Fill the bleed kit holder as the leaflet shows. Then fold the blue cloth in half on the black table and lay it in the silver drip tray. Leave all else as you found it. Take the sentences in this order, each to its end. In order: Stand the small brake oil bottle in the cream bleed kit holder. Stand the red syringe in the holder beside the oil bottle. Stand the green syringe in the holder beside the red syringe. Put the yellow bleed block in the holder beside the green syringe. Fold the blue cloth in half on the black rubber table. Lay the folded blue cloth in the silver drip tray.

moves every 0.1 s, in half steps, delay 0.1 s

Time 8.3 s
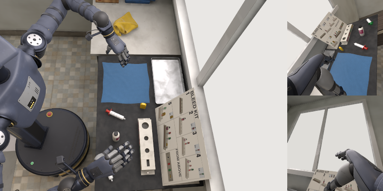C563 R507708300559532574558419489096t515488623i521606624m504606625r487607622l472604602e404738223 L493743421500600500422500563096t515512623i521394624m504394625r487393622l472396602e423718491

R558540590489504532500e600522543
R544558570475506536500e579502536
R525564557466504536500e565492529
R509566547461500534500e557480526
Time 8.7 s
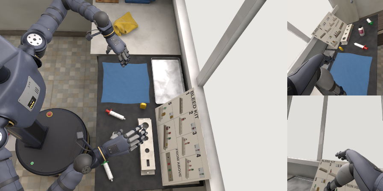C563 R517718316551553568574433496096t515488623i521606624m504606625r487607622l472604602e420740230 L494743421499600500422500563096t515512623i521394624m504394625r487393622l472396602e422718491

R496564544457496531500e551474524
R488560539456492529500e547472524
R480554532456490528500e545468525
R472546524457488525500e540470523
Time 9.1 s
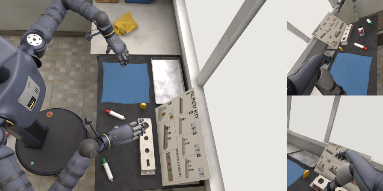C563 R515734325532582548588455518096t515488623i521606624m504606625r487607622l472604602e432736236 L494743421500600500422500563096t515512623i521394624m504394625r487393622l472396602e422718491

R468540517457486522500
R468534511461486521500
R469528506465486519500
R470522503469486515500
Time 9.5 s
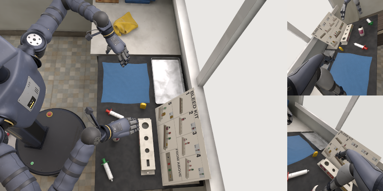C563 R507743328513597522590479538096t515488623i521606624m504606625r487607622l472604602e440729241 L494743421500600500422500563096t515512623i521394624m504394625r487393622l472396602e422718491

R473518499473488513500
R479512497478490510500
R484508499484492508500
R488506499487496506500
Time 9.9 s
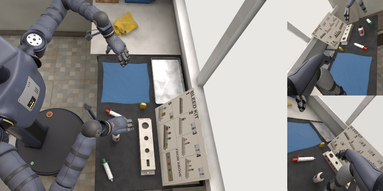C563 R501747327503600504588496548096t515488623i521606624m504606625r487607622l472604602e444725244 L494743421500600500422500563096t515512623i521394624m504394625r487393622l472396602e422718491

R493502499493498503500
hold
hold
hold
hold
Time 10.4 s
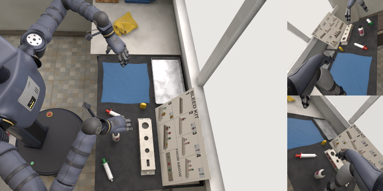C563 R500747326500600500587500549096t515488623i521606624m504606625r487607622l472604602e445723245 L494743421500600500422500563096t515512623i521394624m504394625r487393622l472396602e422718491

R500500500i501500500r500489501l500498501
Ri502500500m501500500r500458494l502476507
Rm502500500r502436467l506446496
Ri502500500r503448447l507438468
Rr502476453l504461454
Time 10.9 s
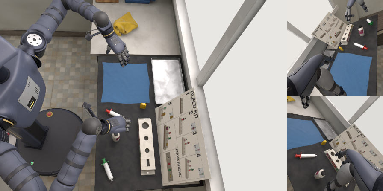C563 R500747326500600500587500549096t515488623i523606624m505606625r488551604l476564606e445723245 L494743421500600500422500563096t515512623i521394624m504394625r487393622l472396602e422718491

hold
Rl500501484
Rt500501500i500499500m500499500r500500497l501500495
R500514500t500509501i500488501m500491500l501500497
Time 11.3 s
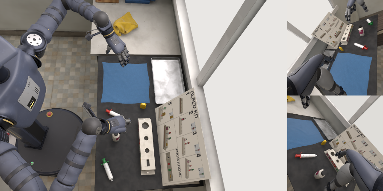C563 R500747326500600500587500549096t515488623i524605624m506606625r490540568l478539562e445723245 L494743421500600500422500563096t515512623i521394624m504394625r487393622l472396602e422718491

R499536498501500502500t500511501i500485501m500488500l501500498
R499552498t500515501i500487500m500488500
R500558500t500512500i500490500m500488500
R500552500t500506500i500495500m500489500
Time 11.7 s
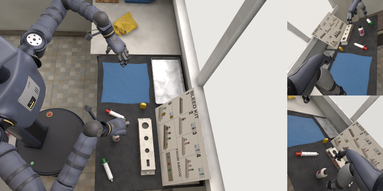C563 R500756326500600500587500549075t515501624i524590625m506594625r490540566l479539560e444727244 L494743421500600500422500563096t515512623i521394624m504394625r487393622l472396602e422718491

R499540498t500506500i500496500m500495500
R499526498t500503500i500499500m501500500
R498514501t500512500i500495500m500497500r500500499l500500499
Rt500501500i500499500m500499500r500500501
